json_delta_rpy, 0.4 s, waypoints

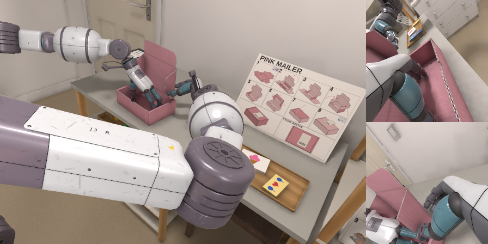R 831 -96 124, -14 87 -47, 99 14 -4, 41, tips 20 27 153, 30 89 154, 6 89 155. L 780 36 20, 15 0 -99, -10 100 -1, 119, tips 21 12 152, 30 -128 154, 6 -127 154. Base. Camera 135 -665 641, 64 47 -60, 64 -76 9

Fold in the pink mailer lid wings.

{"right": {"position": {"x": 24.7, "y": 39.6, "z": -2.0}, "rotation": {"roll": 0.0, "pitch": 0.2, "yaw": 0.1}, "grip": 0.37, "thumb": {"thumb_x": 1.4, "thumb_y": -2.4, "thumb_z": 0.3}, "index": {"index_x": 0.0, "index_y": -0.6, "index_z": 0.2}, "middle": {"middle_x": 0.0, "middle_y": 0.2, "middle_z": 0.1}}, "left": {"position": {"x": 0.0, "y": 0.5, "z": -11.1}, "rotation": {"roll": 0.8, "pitch": 0.9, "yaw": 0.2}, "grip": 0.86, "thumb": {"thumb_x": 3.1, "thumb_y": -6.6, "thumb_z": 1.8}, "index": {"index_x": 0.0, "index_y": 3.0, "index_z": 1.0}, "middle": {"middle_x": -0.2, "middle_y": -1.6, "middle_z": 0.4}}, "base": {"forward": 0.0, "left": -0.1, "turn_left": 0.0}}
